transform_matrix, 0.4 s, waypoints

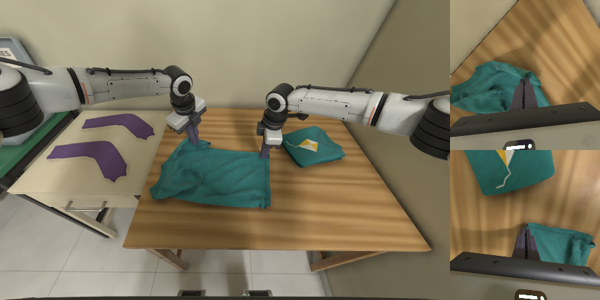R 566 -150 40, 7 -1 -100, -99 8 -8, 2. L 603 117 81, 16 -2 -99, 78 -61 14, 3. Base. Head 0 49. Camera 148 0 543, 66 0 -75, 0 -100 0
right matrix: -0.078 -0.994 0.075 0.566 -0.997 0.078 -0.009 -0.150 0.003 -0.075 -0.997 0.040; gripper: 0.002
left matrix: 0.603 0.782 0.157 0.603 0.794 -0.607 -0.023 0.117 0.077 0.139 -0.987 0.081; gripper: 0.003
base: 0.000 0.000 0.000
head: 0.001 0.851

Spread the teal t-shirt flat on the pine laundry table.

right matrix: -0.078 -0.984 0.159 0.542 -0.997 0.076 -0.017 -0.147 0.005 -0.160 -0.987 0.049; gripper: 0.001
left matrix: 0.662 0.722 0.200 0.563 0.741 -0.671 -0.031 0.120 0.112 0.168 -0.979 0.094; gripper: 0.001
